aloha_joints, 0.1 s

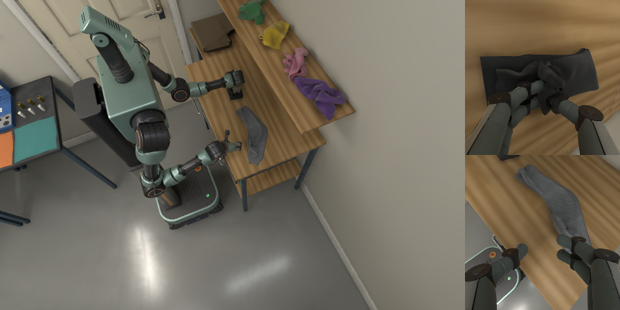R joints -25 4 133 27 -77 40, 379 -150 933, 46 41 -79, 78 -62 13, 39, tips 0 -29 146, 12 27 147, -12 28 147. L joints 23 -10 66 -39 -87 -95, 556 268 840, 9 49 -87, 15 85 50, 0, tips 0 10 146, 12 -5 146, -12 -5 146. Torso joints 806. Base. Camera 206 -791 2148, 11 43 -90, 93 -37 -6
[0.400, -0.178, 1.154, -0.685, -1.510, -1.651, 0.00, 0.000, 0.010, 0.146, 0.012, -0.005, 0.146, -0.012, -0.005, 0.146, -0.442, 0.067, 2.313, 0.476, -1.344, 0.693, 0.31, 0.000, -0.029, 0.146, 0.012, 0.027, 0.147, -0.012, 0.028, 0.147, 0.806, 0.000, 0.000, 0.000]

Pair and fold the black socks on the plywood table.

[0.399, -0.178, 1.155, -0.685, -1.510, -1.652, 0.00, 0.000, 0.008, 0.143, 0.012, -0.009, 0.145, -0.012, -0.009, 0.145, -0.442, 0.067, 2.313, 0.476, -1.344, 0.693, 0.31, 0.000, -0.029, 0.145, 0.012, 0.028, 0.147, -0.012, 0.028, 0.146, 0.806, 0.000, 0.000, 0.000]
